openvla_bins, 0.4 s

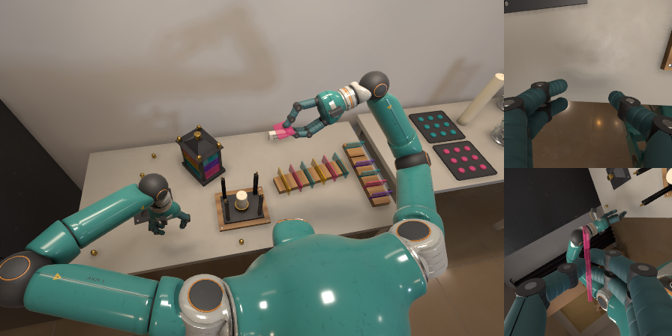R 99 -110 729, -90 42 12, 42 74 53, 0, tips 0 -8 145, 12 7 146, -12 7 146. L -257 189 883, -4 60 80, 98 -13 14, 46, tips 0 32 145, 12 -31 147, -12 -31 147. Base. Camera 953, 3 -59 -80

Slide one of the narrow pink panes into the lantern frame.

92 155 151 154 166 94 0 128 128 128 128 127 128 128 127 128 128 128 128 128 128 128 93 128 128 128 128 128 128 128 128 128 128 128 128
